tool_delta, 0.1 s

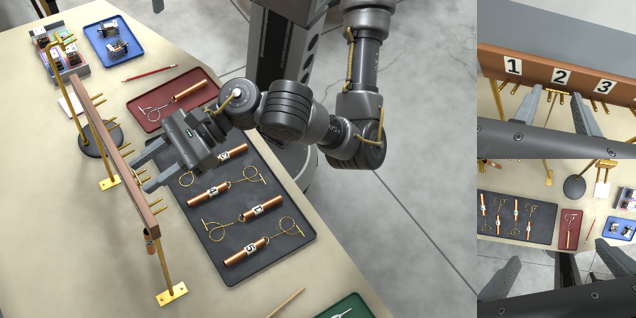R -169 595 720, 0 100 0, -81 0 59, 110. L -132 715 399, -80 35 -49, -52 0 85, 44. Base. Camera 1080, 4 85 52, 100 -4 0

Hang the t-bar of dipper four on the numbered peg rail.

R500500500 L499500481499500500500 B500500500
